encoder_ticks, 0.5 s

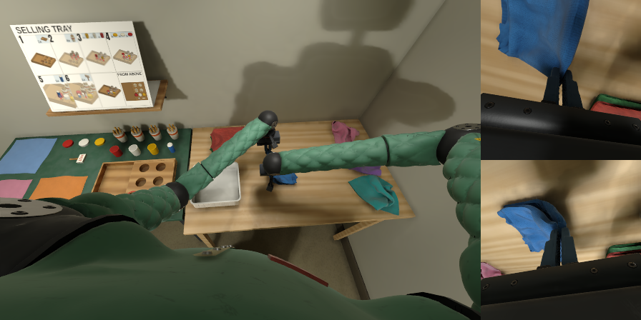R joints 71 29 -117 113 37 -71 90, 596 -29 887, 34 -3 -94, -22 97 -11, 5. L joints 25 11 -38 91 32 -101 55, 725 7 888, -4 -13 -99, -26 96 -12, 7. Torso joints 932. Base. Camera 134 15 1678, 53 13 -84, 23 -97 0
2857,2374,721,3339,2464,1235,3068,5,2338,2178,1621,3080,2411,904,2671,7,932,0,0,2048

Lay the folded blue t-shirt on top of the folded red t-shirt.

2864,2385,726,3350,2471,1239,3061,0,2348,2172,1617,3081,2407,885,2679,4,932,0,0,2048
